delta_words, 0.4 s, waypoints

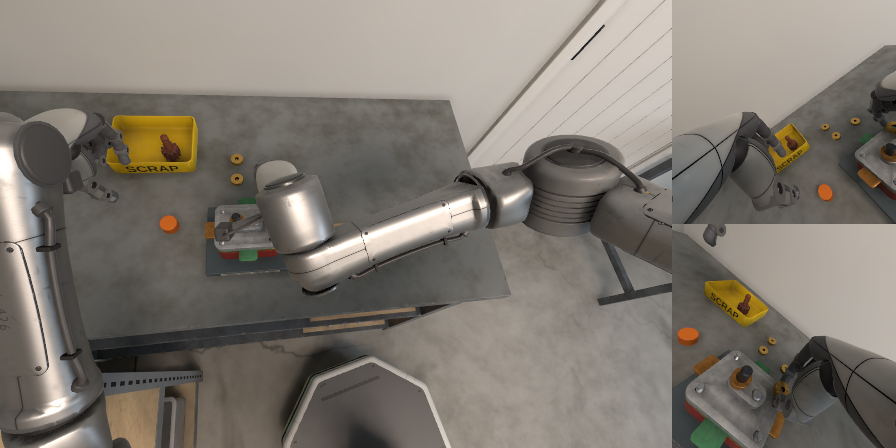R -36 555 269, 0 100 -1, -23 0 97, 7, tips 16 37 133, 17 72 133, 7 48 67, -12 47 60. L -253 457 258, 10 99 1, 0 1 -100, 29, tips 13 -20 134, 16 -82 136, 7 -47 80, -11 -44 71. Base. Camera 1506, 14 91 40, 99 -15 0

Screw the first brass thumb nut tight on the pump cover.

R left 1 up 2 away 3 tipaway 0 close 7t500499500i500501500m500500500r500499500 L right 0t500501500i500500500m500500500r500500499 B500500500
